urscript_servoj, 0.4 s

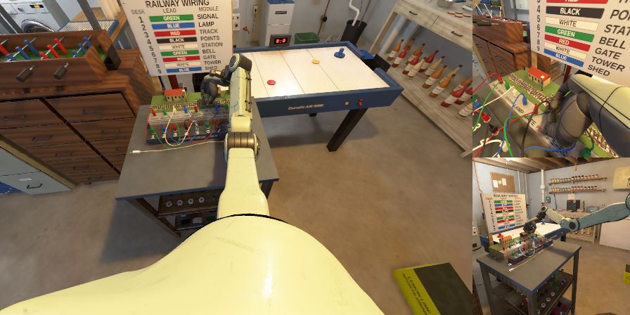R joints -11 59 52 38 -86 -13, 781 308 126, -31 36 -88, 77 63 -1, 0, tips 22 42 128, 25 68 131, 8 54 76, -14 52 68. Torso joints 548. Base. Camera 101 15 668, 57 12 -81, 20 -98 0
servoj([-0.1940, 1.0247, 0.9114, 0.6588, -1.5015, -0.2183])
rq_move(255)
set_thumb([0.022, 0.042, 0.128])
set_index([0.025, 0.068, 0.131])
set_middle([0.008, 0.054, 0.076])
set_ring([-0.014, 0.052, 0.068])
set_torso([0.548])
set_base([0.000, 0.000, 0.0000])

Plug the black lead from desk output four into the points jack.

servoj([-0.1592, 1.0713, 0.6489, 0.8307, -1.3920, -0.3445])
rq_move(254)
set_thumb([0.025, 0.063, 0.117])
set_index([0.028, 0.047, 0.118])
set_middle([0.008, 0.053, 0.076])
set_base([0.000, 0.000, -0.0001])
